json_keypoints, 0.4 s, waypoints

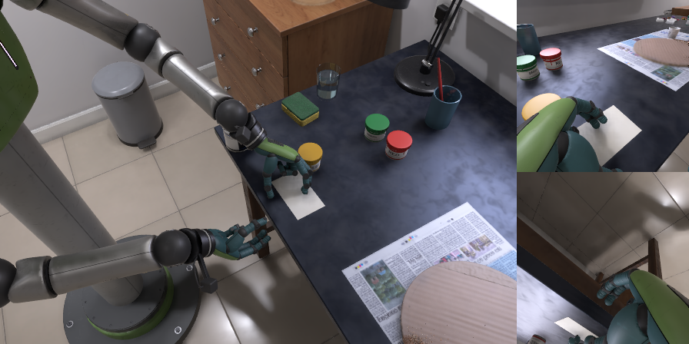R 574 -47 3, 77 64 -1, -1 -1 -100, 53, tips 15 12 125, 24 81 126, 6 79 125, -10 40 66, -22 39 59. L 624 57 20, 14 -56 -82, -97 -26 0, 67, tips 15 -6 125, 23 -87 126, 7 -87 126, -10 -40 66, -21 -39 60. Camera 681 -486 823, -13 59 -80, 99 12 -7
{"right": {"points": [481.2, -123.2, 4.5, 573.9, -46.5, 39.8, 573.5, -47.0, -32.8], "thumb": [15.1, 12.1, 124.8], "index": [24.1, 80.7, 125.8], "middle": [6.0, 78.6, 125.4], "ring": [-10.1, 40.2, 65.8], "little": [-21.6, 39.2, 59.5]}, "left": {"points": [606.4, 123.8, 118.2, 581.9, 45.6, 20.5, 665.6, 67.7, 20.1], "thumb": [15.5, -5.6, 124.7], "index": [23.3, -87.1, 125.5], "middle": [6.7, -87.3, 125.5], "ring": [-9.8, -40.2, 65.7], "little": [-21.4, -38.8, 59.6]}}

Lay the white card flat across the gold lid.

{"right": {"points": [488.6, -118.1, 5.1, 581.3, -41.5, 25.5, 581.0, -42.0, -18.5], "thumb": [15.1, 27.8, 124.8], "index": [24.1, 64.2, 125.9], "middle": [6.0, 66.7, 125.3], "ring": [-10.2, 40.2, 65.7], "little": [-21.1, 38.6, 58.7]}, "left": {"points": [597.2, 116.2, 116.4, 572.5, 38.3, 18.4, 656.6, 60.6, 18.1], "thumb": [15.9, -4.9, 124.6], "index": [23.3, -87.8, 125.5], "middle": [6.7, -87.5, 125.6], "ring": [-9.9, -40.3, 65.7], "little": [-21.0, -39.1, 59.6]}}
